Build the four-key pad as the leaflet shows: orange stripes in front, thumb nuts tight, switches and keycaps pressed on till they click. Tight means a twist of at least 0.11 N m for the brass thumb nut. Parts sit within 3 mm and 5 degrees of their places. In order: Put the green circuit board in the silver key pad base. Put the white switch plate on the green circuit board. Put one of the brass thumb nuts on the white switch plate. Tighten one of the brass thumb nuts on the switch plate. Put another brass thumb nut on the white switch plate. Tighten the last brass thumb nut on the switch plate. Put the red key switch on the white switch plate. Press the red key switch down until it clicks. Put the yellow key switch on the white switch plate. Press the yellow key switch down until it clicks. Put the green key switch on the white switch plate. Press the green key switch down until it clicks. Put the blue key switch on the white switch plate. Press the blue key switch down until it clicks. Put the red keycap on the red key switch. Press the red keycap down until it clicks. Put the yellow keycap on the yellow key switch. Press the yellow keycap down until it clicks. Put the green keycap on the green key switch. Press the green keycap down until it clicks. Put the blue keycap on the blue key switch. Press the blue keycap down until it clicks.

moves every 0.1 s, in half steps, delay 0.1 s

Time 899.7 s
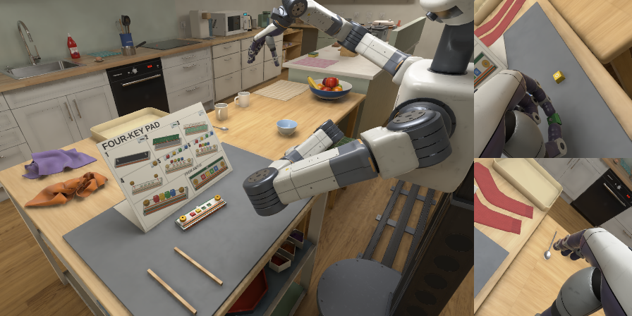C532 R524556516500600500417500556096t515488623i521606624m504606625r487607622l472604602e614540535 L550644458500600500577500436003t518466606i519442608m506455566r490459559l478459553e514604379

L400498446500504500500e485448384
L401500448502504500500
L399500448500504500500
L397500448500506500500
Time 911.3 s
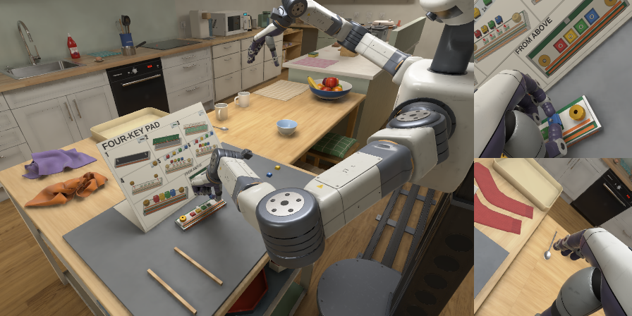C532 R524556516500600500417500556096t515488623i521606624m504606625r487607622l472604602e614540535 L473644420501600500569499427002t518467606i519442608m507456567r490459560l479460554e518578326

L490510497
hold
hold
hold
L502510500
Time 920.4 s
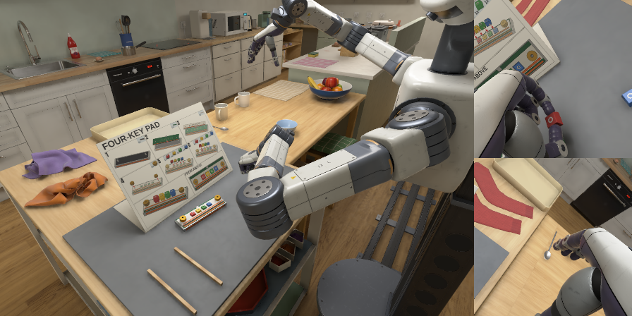C532 R524556516500600500417500556096t515488623i521606624m504606625r487607622l472604602e614540535 L509642446500600500576500435005t518468606i518440608m507456564r490459558l478458552e511589348

L413500432500506500500
L411500431500506500500
L413500432500506500500
L413500432500504500500
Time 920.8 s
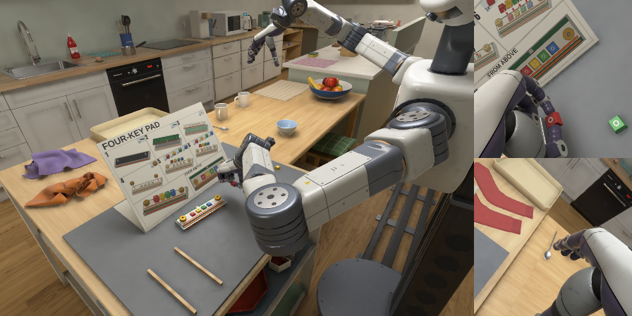C532 R524556516500600500417500556096t515488623i521606624m504606625r487607622l472604602e614540535 L491642433500600500573500431005t518468606i518440608m507456564r490459558l478458552e515582333

L413500432500504500500
L413500432500506500500
L417500436
L424504441500504502500
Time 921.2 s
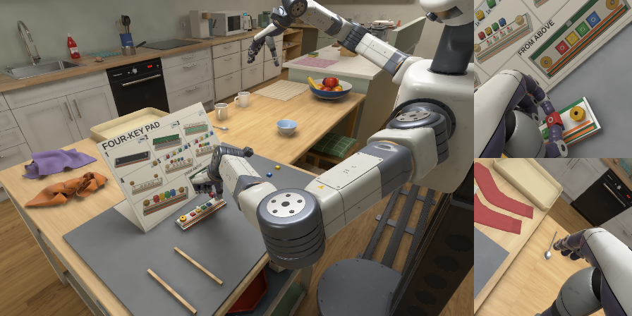C532 R524556516500600500417500556096t515488623i521606624m504606625r487607622l472604602e614540535 L473642419500600500570499429005t518468606i518440608m507456564r490459558l478458552e519578325

L441510453500504502500
L460516467
L478516483500502500500
L493510495
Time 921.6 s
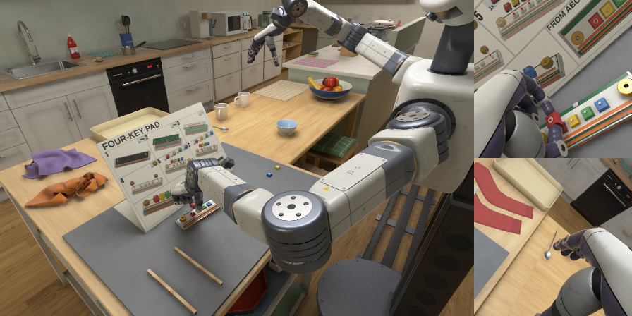C532 R524556516500600500417500556096t515488623i521606624m504606625r487607622l472604602e614540535 L460643409500600500568500427005t518468606i518440608m507456564r490459558l478458552e520577323

hold
hold
hold
L502508500
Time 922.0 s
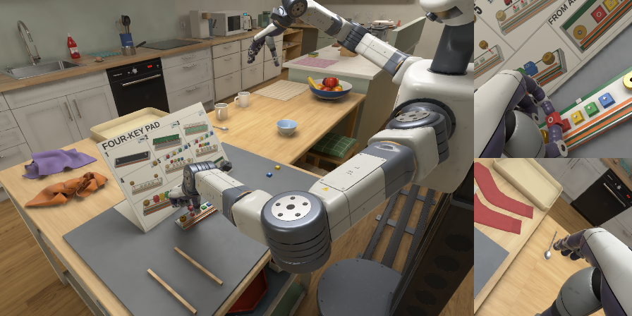C532 R524556516500600500417500556096t515488623i521606624m504606625r487607622l472604602e614540535 L459645408500600500568500427005t518468606i518440608m507456564r490459558l478458552e520578323

L502514498
L502518498
L500514500t499499499i500504498r500499499e495496505
Lt500499500i500502500r500499500e495496505
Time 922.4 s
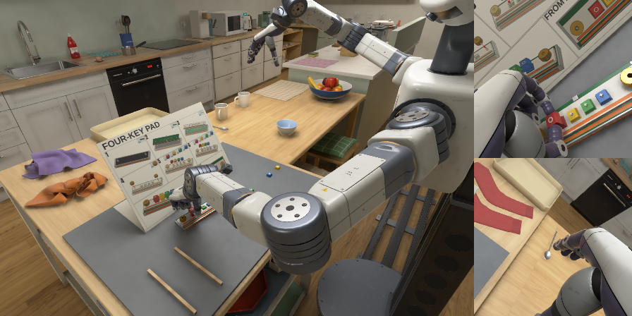C532 R524556516500600500417500556096t515488623i521606624m504606625r487607622l472604602e614540535 L459647408500600500568500427005t518468606i518440608m507456564r490459558l478458552e520578323

Lt500501500i500499500r500501500
Lt500504501i500496500r500501500
hold
Lt500503500
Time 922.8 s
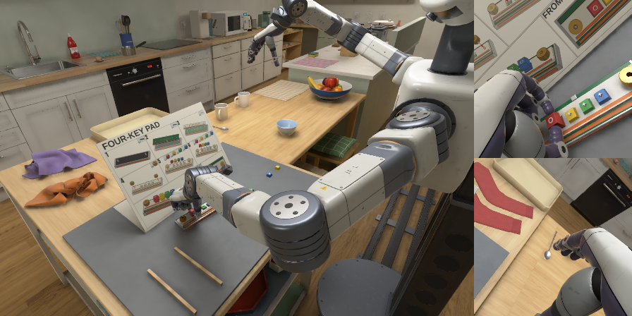C532 R524556516500600500417500556096t515488623i521606624m504606625r487607622l472604602e614540535 L459648408500600500568500427009t518471607i518438608m507456564r490459558l478458552e519578324

Lt500500499i500498500m500501504r500500502l500501502
Lm500500506r499499504l500502505
Lm500500506r500501506l500501504
Lm500500506l500500503
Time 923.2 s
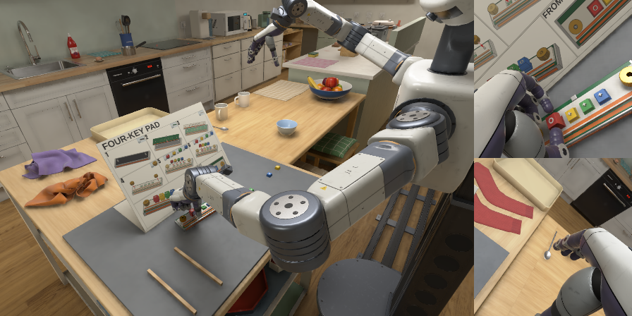C532 R524556516500600500417500556096t515488623i521606624m504606625r487607622l472604602e614540535 L459648408500600500568500427011t518472607i518435608m507456569r490459560l478460556e519578324

L500496498r500502503l500500502
L502486498r500500502
L504478496r500500502
L509482491l501500501
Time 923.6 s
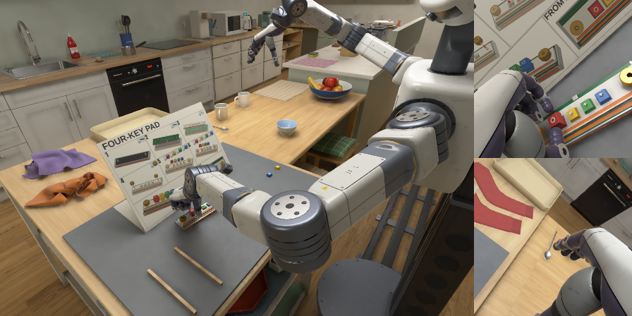C532 R524556516500600500417500556096t515488623i521606624m504606625r487607622l472604602e614540535 L460646408500600500568500427011t518472606i518435608m507456574r490460565l478460558e520577323

L514492485l501501501
L512498487
hold
L500500500
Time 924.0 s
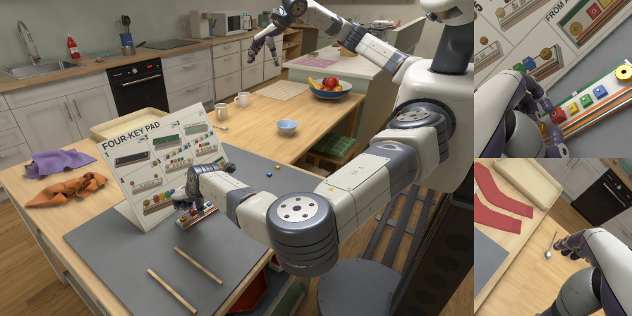C532 R524556516500600500417500556096t515488623i521606624m504606625r487607622l472604602e614540535 L462644406500600500568500427011t518472606i518435608m507456574r490460566l479461559e521576320

hold
hold
L500502496
L503504490
L503510488
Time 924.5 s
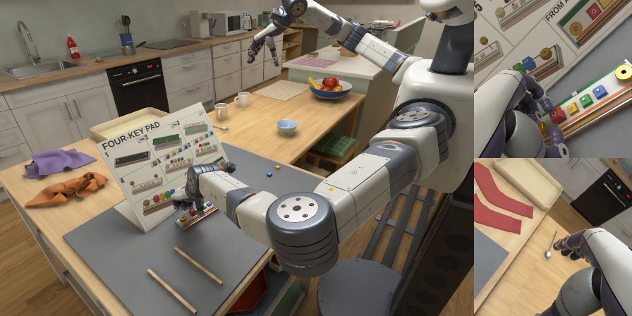C532 R524556516500600500417500556096t515488623i521606624m504606625r487607622l472604602e614540535 L462644406500600500568500427011t518472606i518435608m507456574r490460566l479461559e521576320

L503512492
L502516496
L502522496i499500500
L502528496
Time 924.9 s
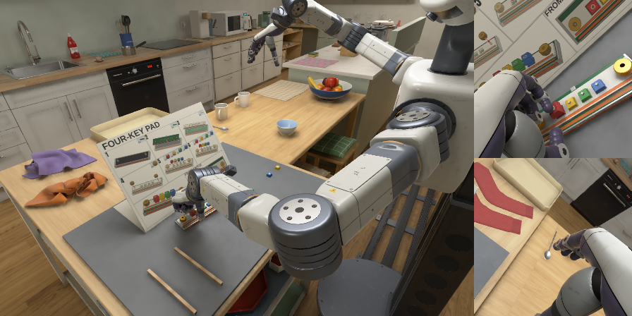C532 R524556516500600500417500556096t515488623i521606624m504606625r487607622l472604602e614540535 L462646404499600500568501427011t518472606i518435607m507456574r490460566l479461559e522576319

L503532494i499499502
L503532494
hold
L505528493i499498505
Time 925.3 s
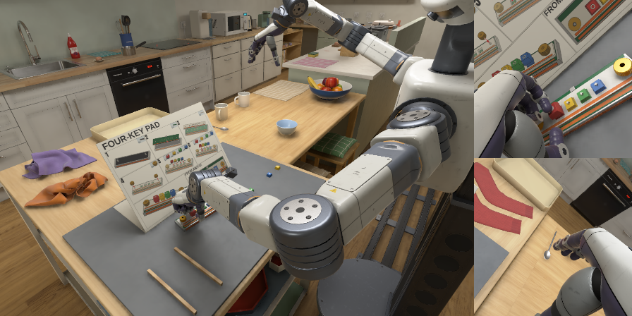C532 R524556516500600500417500556096t515488623i521606624m504606625r487607622l472604602e614540535 L462647405498600502568503427010t518472606i518436605m507456574r490460566l479461559e522577319

hold
Li499498506
L507518495i498497506
L508498497i498497507
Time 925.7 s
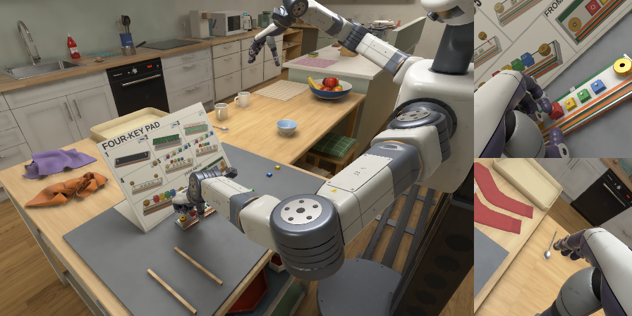C532 R524556516500600500417500556096t515488623i521606624m504606625r487607622l472604602e614540535 L462646405498600502568503427010t518472606i518436606m507456574r490460566l479461559e522577319

L523486513t500503500i498493506
L546478540498498496500i498493503
L567478564
L578484577500496500500i500500497
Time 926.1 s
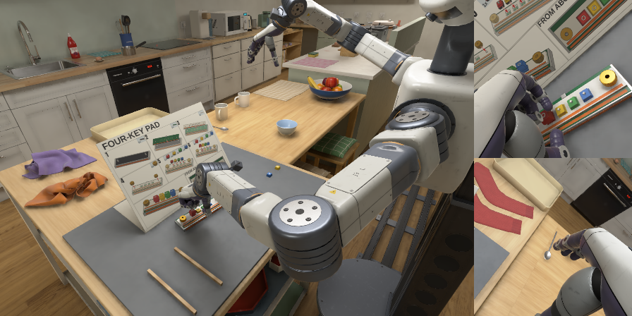C532 R523556516500600500417500556096t515488623i521606624m504606625r487607622l472604602e614540535 L468643409500600501569500427016t518474606i516429612m507456574r490460566l479461559e522576319

L581496580498496500500i501503496e478512532
L583500580498496500500e473514543
L583500580500496500500
L583500580500496500500
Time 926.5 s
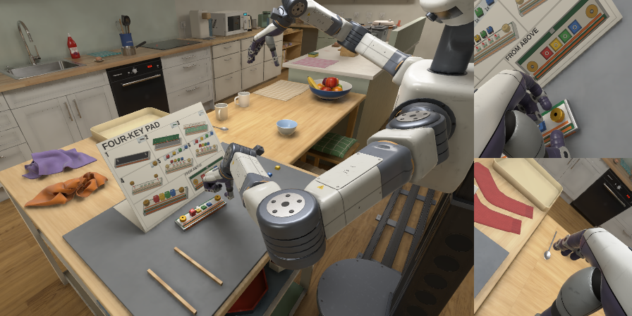C532 R524556516500600500417500556096t515488623i521606624m504606625r487607622l472604602e614540535 L485642425500600500571500429016t518475606i517431608m507456574r490460566l479461559e518578326

L585500580500496500500
L583502580500496500500
L583502580500496498500e474530586
L583500582500496500500e477532596
